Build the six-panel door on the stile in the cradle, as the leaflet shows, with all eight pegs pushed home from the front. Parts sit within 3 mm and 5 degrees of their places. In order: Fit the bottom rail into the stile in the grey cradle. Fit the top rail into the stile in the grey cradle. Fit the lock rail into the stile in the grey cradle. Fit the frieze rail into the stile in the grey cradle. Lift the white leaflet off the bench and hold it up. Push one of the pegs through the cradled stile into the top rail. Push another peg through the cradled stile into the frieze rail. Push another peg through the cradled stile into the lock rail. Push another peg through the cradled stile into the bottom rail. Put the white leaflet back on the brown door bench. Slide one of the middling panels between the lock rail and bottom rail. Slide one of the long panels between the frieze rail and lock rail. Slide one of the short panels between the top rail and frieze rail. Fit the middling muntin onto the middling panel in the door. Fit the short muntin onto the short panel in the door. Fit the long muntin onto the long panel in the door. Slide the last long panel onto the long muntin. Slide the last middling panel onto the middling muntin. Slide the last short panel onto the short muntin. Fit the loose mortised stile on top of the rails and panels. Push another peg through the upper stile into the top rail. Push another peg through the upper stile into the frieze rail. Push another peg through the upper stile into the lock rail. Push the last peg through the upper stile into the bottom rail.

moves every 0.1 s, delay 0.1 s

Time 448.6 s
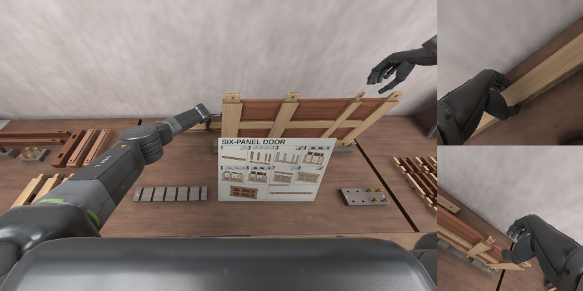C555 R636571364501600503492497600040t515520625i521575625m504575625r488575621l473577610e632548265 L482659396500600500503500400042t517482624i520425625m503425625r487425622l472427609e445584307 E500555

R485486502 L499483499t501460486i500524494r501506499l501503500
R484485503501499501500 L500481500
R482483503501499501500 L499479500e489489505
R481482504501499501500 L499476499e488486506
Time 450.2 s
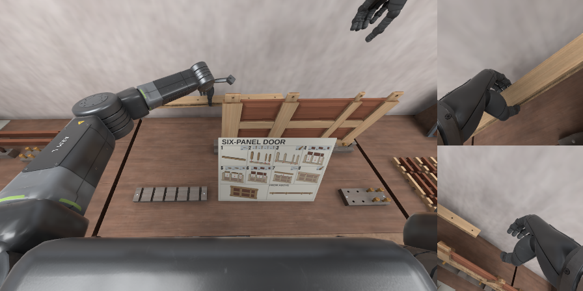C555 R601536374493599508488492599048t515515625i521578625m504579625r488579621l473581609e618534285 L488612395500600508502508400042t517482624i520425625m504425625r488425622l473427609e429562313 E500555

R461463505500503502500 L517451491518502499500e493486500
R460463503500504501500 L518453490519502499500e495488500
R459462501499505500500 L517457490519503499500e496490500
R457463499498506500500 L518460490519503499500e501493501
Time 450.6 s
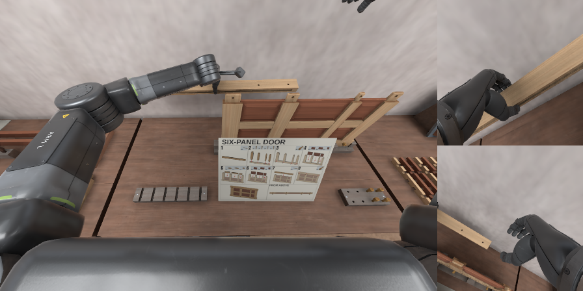C555 R586521376491599507492492599049t515515625i521578625m504579625r488579621l473581609e608524293 L495592393501595531500531405042t516482624i520425625m504425625r488425622l473427609e425556313 E500555

R454464497498508500500 L519463489520503499500t498460486e502493501
R453470493497510500500 L520466488519503499500
R454479490496512499500e465473505 L520468488519503499500
R464502491496511499500 L520471488519502499500
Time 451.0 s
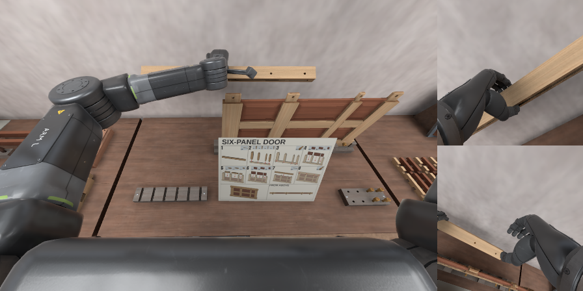C555 R566504376491599505504495600049t515515625i521578625m504579625r488579621l473581609e593511297 L504574390504581559496559419042t515482624i520425625m504425625r488425622l473427609e426553313 E500555

R477523493497509499500 L520473489519502499500
R490529496498505499500 L522475489518502499500
R498520498 L523477489518503499500e513500502
R499509498 L522478487518503499500t503459486i500522494r500508498e514498502
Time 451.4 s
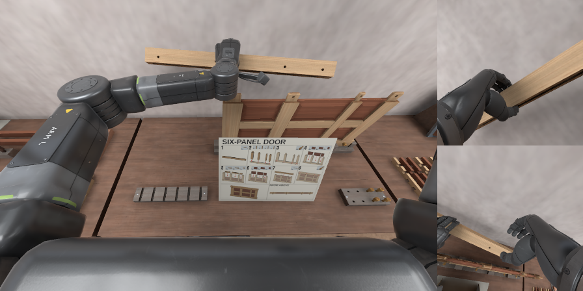C555 R555509373493600501516500599049t515515625i521578625m504579625r488579621l473581609e590511299 L512562387507563577494578437042t512483624i521426625m504425626r488424622l473428609e430553314 E500555

R499503498 L520478487517502499500e516499502
L520480488516502499500e517499502
L520482489515502499500t505459486
L520482489514502499500
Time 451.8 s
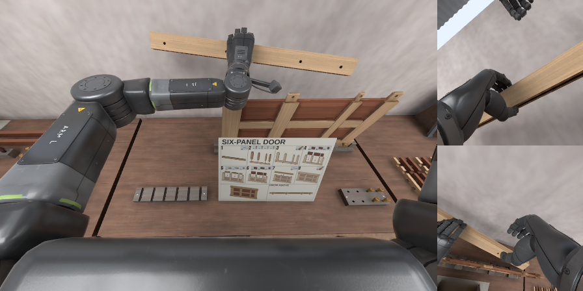C555 R555512373494600501516500599049t515515625i521578625m504579625r488579621l473581609e591513299 L522553383510543590493590458042t512483624i521426625m504425626r488424622l473428609e437552315 E500555

L519482489513502499500
L518483489513502499500
L518484489512502499500
L518484490511501499500e516494499
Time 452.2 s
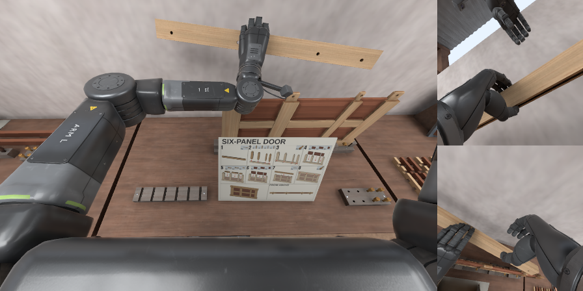C555 R555511373494600501516500599049t515515625i521578625m504579625r488579621l473581609e591513299 L529546380513527595492596474042t513483624i521426625m504425626r488424622l473429609e443552315 E500555

L517483491510501500500t505458486l499502500
L516482491509501500500
L515486492507501499500e514502499
L513483492506501499500e513506499
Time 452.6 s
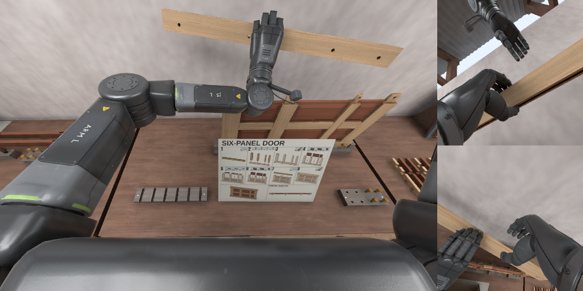C555 R555513373494600501516500599049t515515625i521578625m504579625r488579621l473581609e592514299 L537541377514512598492599489042t514483624i521426625m504425626r488424622l473429609e450552315 E500555

L511484493505501499500e511504499
L509483494505501499500e510497499
L509486495504501500500e509495499
L507486495503501500500
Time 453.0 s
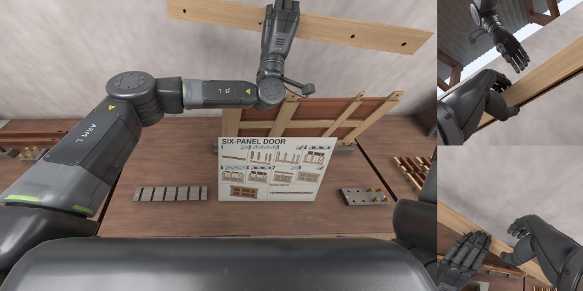C555 R555511373494600501516500599049t515515625i521578625m504579625r488579621l473581609e591512299 L543531374516503599493600498042t515483624i521426625m504425626r488425622l473430609e455551315 E500555

L506486495503500499500
L503490496502500499500
L501496497
Lt505458486l499500500
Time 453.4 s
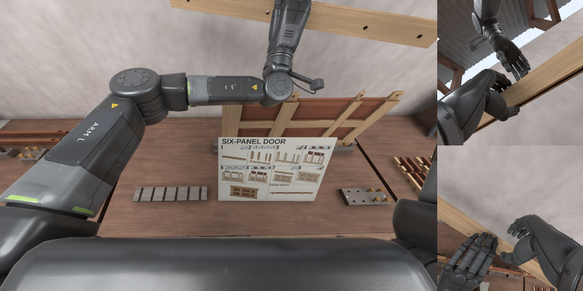C555 R555511373494600501516500599049t515515625i521578625m504579625r488579621l473581609e591512299 L546526373516499599493600502042t515483624i521426625m504425626r488425622l473430609e457549314 E500555

hold
hold
hold
hold
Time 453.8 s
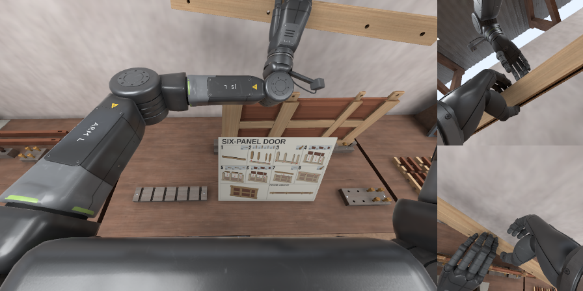C555 R555511373494600501516500599049t515515625i521578625m504579625r488579621l473581609e591512299 L546526373517499599493600502042t516483624i521426625m504426626r488425622l472430609e457549314 E500555

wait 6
L498499498
hold
Lt503458486l500499500
hold
hold
R499506498499502500500
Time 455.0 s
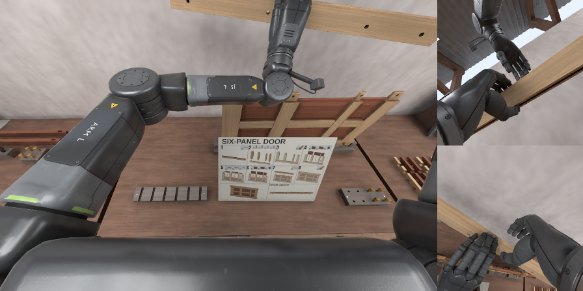C555 R555511373494600501516500599049t515515625i521578625m504579625r488579621l473581609e591512299 L546526373517499599493600502042t516483624i521426625m504426626r488425622l473430609e457549314 E500555

R500512498499503500500 Ll500501500
R499520499
R498524499
R497523498 L499499498
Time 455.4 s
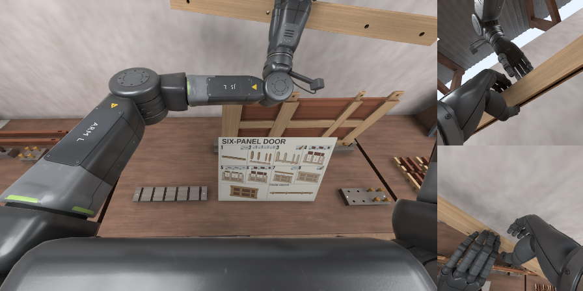C555 R555517373494600500519501598049t515515625i521578625m504579625r488579621l473581609e593515300 L546526373517500599493600502042t516483624i521426625m504426626r488425622l473430609e457549314 E500555

R498519498
R498512498
R498506498e503501500 Ll501499500
Re501498500
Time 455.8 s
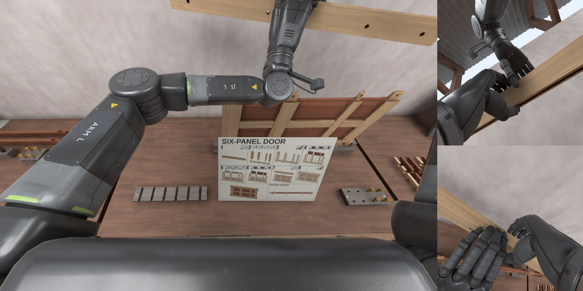C555 R555524373494600500519501598049t515515625i521578625m504579625r488579621l473581609e596520300 L546526373517500599493600502042t516483624i521426625m504426626r488425622l473430609e457549314 E500555

R498500498
Ll500501500
Rt500504500i500497500m500497500r500498500l500499500
Rt500507500i500495500m500495500r500495500l500496500
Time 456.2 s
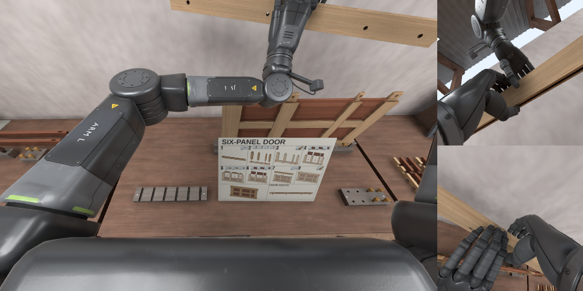C555 R555525373494600500519501598049t515515625i521578625m504579625r488579621l473581609e597520300 L546527373517499599493600502042t516483624i521426625m504426626r488425622l473430609e457549314 E500555

hold
Rt500505500i500495500m500495500r500495500l500496500
Rt500505500i500495500m500495500r500496500l500496500
Ri500495500m500495500r500496500l500496500
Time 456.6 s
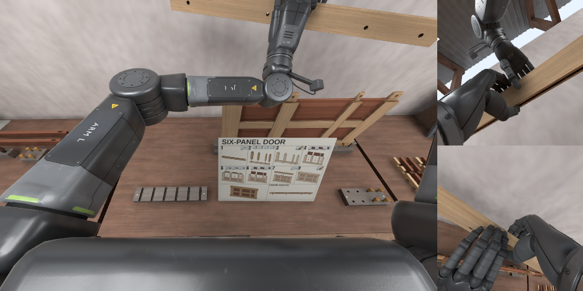C555 R555525373493600500519501598036t515522625i521573625m504573625r488574621l473577609e597520300 L546526373517499599493600502042t516483624i521426625m504426626r488425622l473430609e457549314 E500555

Rt500505500i500495500m500495500r500496500l500496500
Rt500505500i500495500m500495500r500496500l500496500
Rt500505500i500495500m500495500r500496500l500496500
Rt501508498i500496499m500499499r500494500l500494500
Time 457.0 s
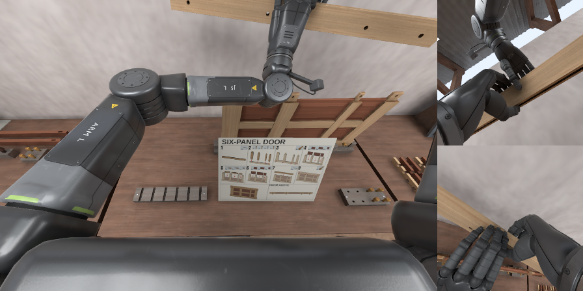C555 R555525373493600500519501598026t515527625i521567626m504567626r488568621l473571609e597520300 L546526373517499599493600502042t516483624i521426625m504426626r488425622l473430609e457549314 E500555

Rt502524492i499489497m500495498r500494500l500493500
Rt504537483i499482493m500491496r500496499
Rt505541480i499479492m500489496r500494498l500497499
R499500499500501500500t505541480i499477491m500488495l500497499
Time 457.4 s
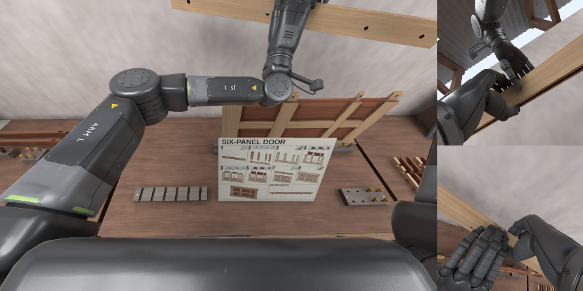C555 R555525373494600500518501598022t515529624i521566625m504566625r487566622l472566610e597520300 L546526373517499599493600502042t516483624i521426625m504426626r488425622l473430609e457549314 E500555

Rm500488496
hold
Rl501498500
hold
Lt501478496i499511498m500507498r501503499
Lt501500500i500501500m500501500r500501500
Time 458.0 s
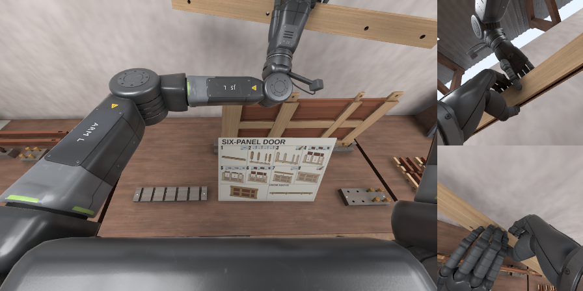C555 R555525373493600500519501598022t515529624i521566625m504566625r487565622l473565609e597520300 L546526373517499599493600502042t516483624i521426625m504426626r488425622l473431609e457549314 E500555

Lt500501500i500499500m500499500r500499500l500499500
Li500498500m500498500r500498500l500498500
Lt500499500i500497500m500497500r500497500l500497500
R499499498500500500500 Lt500500499i500497500m500496500r500496500l500496500
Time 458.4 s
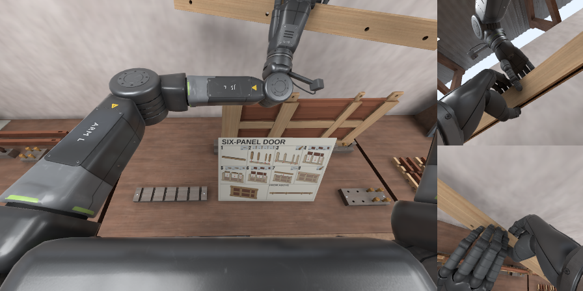C555 R555525373493600500519501598022t516529624i521566625m504565625r487565621l473564609e597520300 L546526373517499599493600502048t516488624i521425626m504424626r488424622l473429609e457549314 E500555

Rt503540480l500498500 Lt500504500i500492500m500492500r500492500l500487500
Lt499505500r500493500l500486500
hold
Lt499500500l500496500
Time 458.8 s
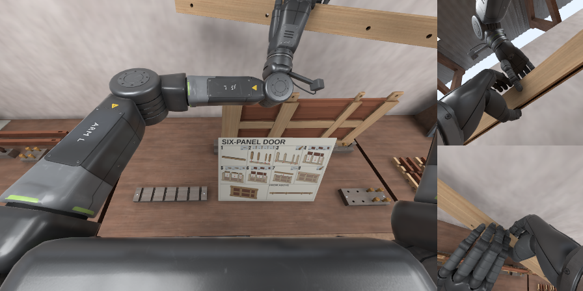C555 R555525373493600500519502598022t516529624i521566625m504565625r487564621l472564609e597521300 L546526373517499599493600502061t515492624i521417626m504416626r488416622l473415609e457549314 E500555

Lt500498500
hold
Rt501540480l500498499
hold
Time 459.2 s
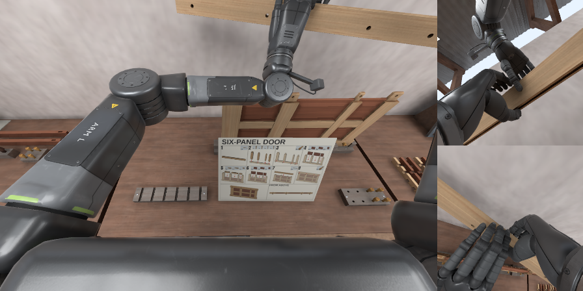C555 R555525373494600500519501598022t516529624i521566625m503565625r487564621l472563609e597521300 L546526373517499599493600502060t515492624i521416626m504416626r488416622l473413609e457549314 E500555

hold
hold
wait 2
L498500495
L497500492
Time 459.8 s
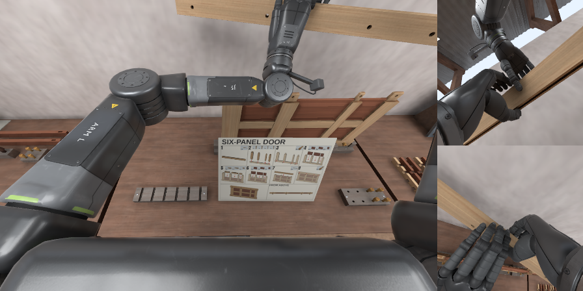C555 R555525373494600500519501598022t516529624i521566625m503565625r487564621l472563609e597521300 L546526373517499599493600502060t515491624i521416626m504416626r488416622l473413609e457549314 E500555

Rt500540480l501499500 L497500488
L496500486
L496500482
L495500478
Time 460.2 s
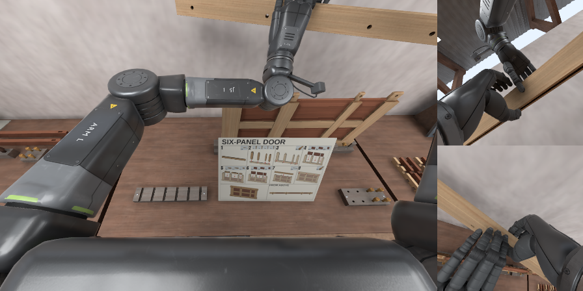C555 R555525373494600500519501598022t516529624i521566625m503565625r487564621l473564609e597521300 L545526369517499599493600502060t515491624i521416626m504416626r488416622l473413609e456550314 E500555

R499499499 L494501471e494497501
R502502498e504500497 L493501468
R514515493500497499500e517510494 L495500475
R527526489500494498500e531518486 L497499487
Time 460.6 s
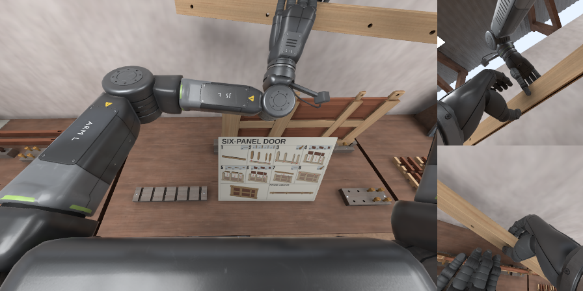C555 R555525373494600500519502598022t515529624i521566625m503565625r487564621l473564609e597520300 L543526359517499599493600502060t515491624i521416626m504416626r488416622l473413609e454548315 E500555

R537538487499491497500
R539537486500488498500t500540481l500499500
R538535485501486500500 L499499498
R537533484502485501500
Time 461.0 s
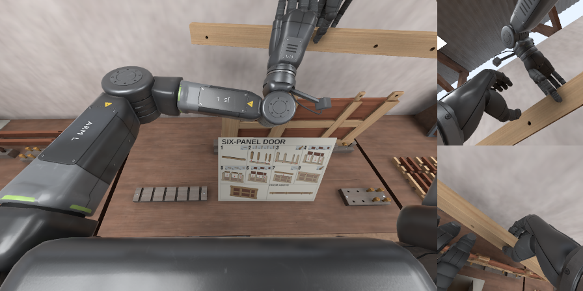C555 R568539369497600499507501600022t516529624i521566625m503565625r487564621l473564609e611530292 L543526356517499599493600502060t515491624i521416626m504416626r488416622l473413609e453548315 E500555

R534530485502488502500
R532528486502491501500
R526525489501495501500
R520523490
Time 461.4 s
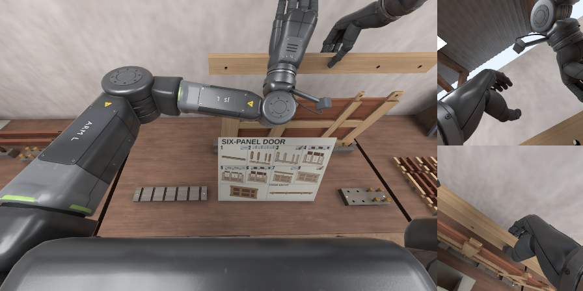C555 R583552364496600501490499599022t515529624i521566625m503565625r487565621l472564609e624541280 L543526356517499599493600502060t515491624i521416626m504416626r488416622l473413609e453548315 E500555

R511522494
R503519497
R499515499
R499512499t499540481r501494498
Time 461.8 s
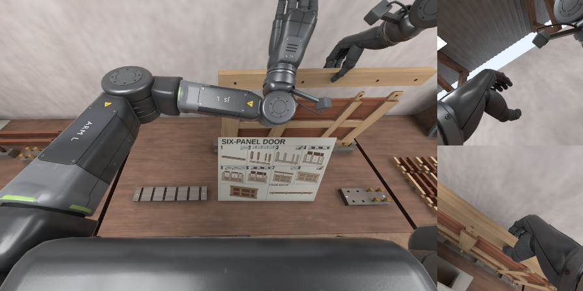C555 R589562362495600501488498599022t515529624i521566625m503565625r487565621l472564609e628546273 L543526356517499599493600502060t515491624i521416626m504416626r488416622l473413609e453548315 E500555

R499506499e502498495
Re501497498
hold
hold
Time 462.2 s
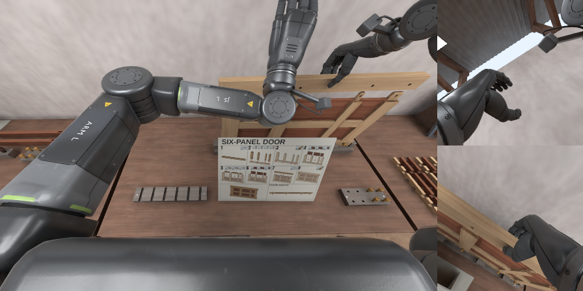C555 R589566361495600501488499599022t514529624i521566625m503565625r487565621l472564609e628546272 L543526356517499599493600502060t515491624i521416626m504416626r488416622l473413609e453548315 E500555

hold
hold
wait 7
R498497498
hold
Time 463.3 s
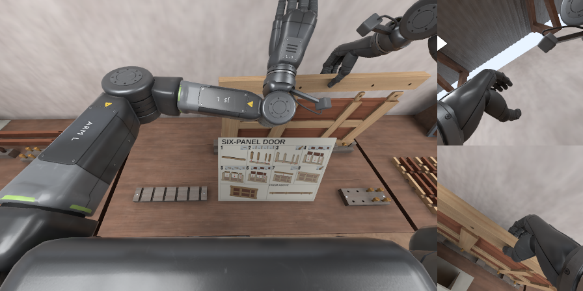C555 R589566361495600501488499599022t514529624i521566625m503565625r487565621l472564609e628546272 L543526356517499599493600502060t515491624i521416626m504416626r488416622l473413609e453548315 E500555

hold
hold
E498500
E482500
E453500
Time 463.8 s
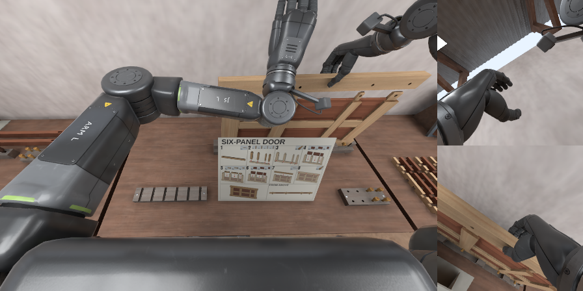C555 R588565362495600501488499599022t514529624i521566625m503565625r487565621l472564609e628546273 L542526356516499599493600502060t515491624i521416626m504416626r488416622l473413609e453548315 E500555

E419500
E396500
Rm501488495r501495498l499498500 E391500
E407500
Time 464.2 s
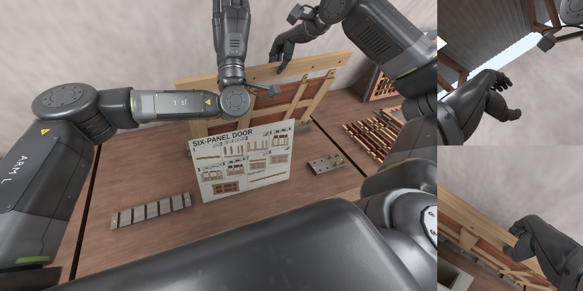C555 R551565380495600499462499593022t514529624i521566625m503565625r487565621l472564609e612546305 L507526362490499599493600500060t515491624i521416626m504416626r488416622l473413609e432548299 E484555

E438500
Rl500497499
hold
hold
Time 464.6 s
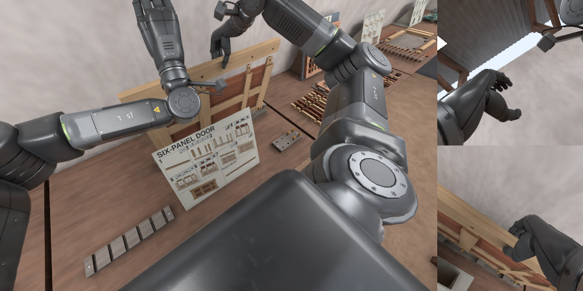C555 R499565388496600498434499575022t514529624i521566625m504565625r488565621l472564609e582546337 L464526358458499591493600498060t515491624i521416626m504416626r488416622l473413609e413548274 E466555

hold
hold
hold
R499501499500502500500
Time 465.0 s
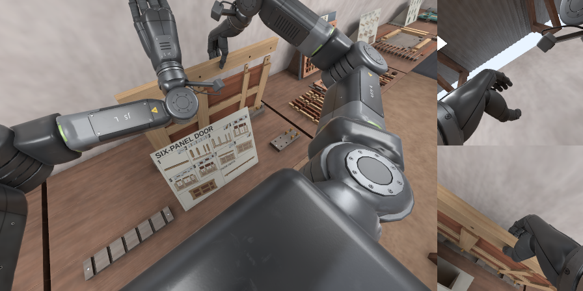C555 R498565388496600498434499575022t514529624i521566625m504565625r488565621l472564609e581546338 L463526357457499590493600497060t515491624i521416626m504416626r488416622l473413609e413548273 E465555

R498503500499504500500
R498502500
hold
Rr500496499l501498500
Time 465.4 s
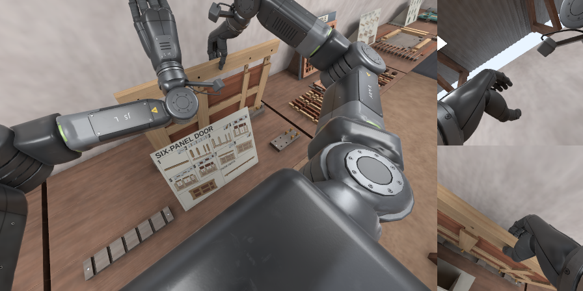C555 R497567389496600497436500577022t514529625i521566625m504565625r488565621l472564609e581546338 L463526357457499590493600497060t515491624i521416626m504416626r488416622l473413609e413549273 E465555

hold
hold
hold
hold
